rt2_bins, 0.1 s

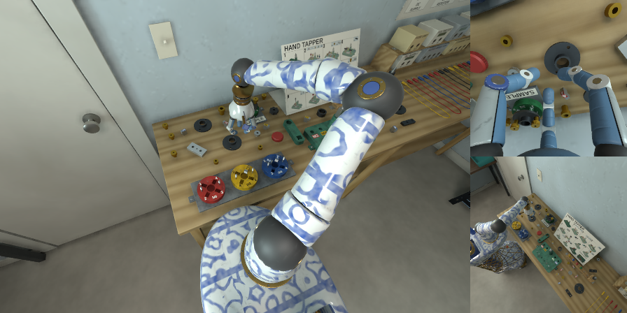R 497 -95 100, 7 -1 -100, 70 71 4, 30, tips 0 -23 147, 20 12 146, -20 11 146. Base. Head -22 55. Camera 7 124 675, 53 -21 -82, -37 -93 0

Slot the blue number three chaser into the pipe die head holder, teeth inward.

0 133 136 128 128 128 146 202 128 128 128 128 128 128 128 128 128 128 128 128 128 128
